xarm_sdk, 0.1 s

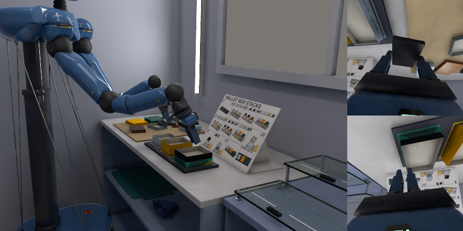R 686 -472 132, 40 17 -90, -42 91 -1, 16. L 579 -8 108, 30 5 -95, -14 99 1, 68. Base. Camera 547 -1752 513, 4 98 -21, 100 -4 1
right.set_servo_cartesian([686.1, -471.5, 131.7, -179.2, 25.6, -155.1])
right.set_gripper_position(140)
left.set_servo_cartesian([578.6, -8.3, 107.7, 179.6, 17.9, -172.1])
left.set_gripper_position(614)
base.move(0.0, 0.0, 0.0)

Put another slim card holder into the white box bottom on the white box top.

left.set_servo_cartesian([572.1, -60.6, 110.3, 180.1, 17.8, -164.4])
left.set_gripper_position(540)
base.move(-0.1, 0.1, 0.0)
